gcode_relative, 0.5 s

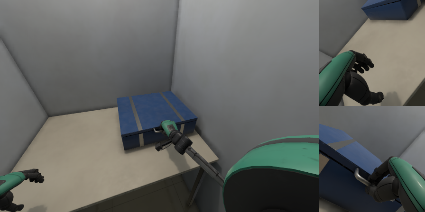R 523 -350 128, 58 -13 -80, 79 -16 60, 0, tips 15 36 124, 21 47 124, 5 48 123, -13 48 121, -28 49 108. L 493 228 135, 11 -7 -99, -82 56 -13, 62, tips 15 -8 124, 21 -85 126, 4 -86 125, -13 -86 122, -28 -88 109. Base. Head -32 30. Camera 103 -48 631, 70 -46 -54, -53 -85 3

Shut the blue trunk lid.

T1 G91 G1 X-0.5 Y-0.8 Z-3.8 A0.0 B0.0 C0.0 S0.4
T2 G91 G1 X0.0 Y0.0 Z0.0 A0.0 B0.0 C0.0 S62.6
